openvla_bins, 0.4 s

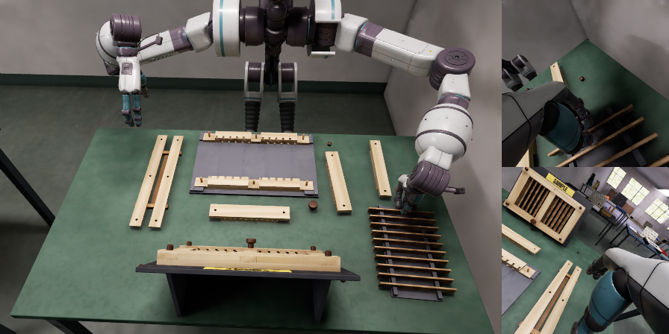R -375 -202 1188, 0 65 76, -3 76 -65, 119, tips 21 -14 152, 30 130 154, 6 130 155. L 526 138 1205, -1 79 62, -9 61 -79, 9, tips 21 -43 153, 34 -73 155, 9 -73 155. Base. Camera 1055, 0 -65 -76

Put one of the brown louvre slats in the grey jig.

128 128 128 128 128 128 255 128 128 128 128 128 128 128 128 128 128 137 139 130 129 127 19 128 128 128 128 128 128 128 128 128 128 128 128
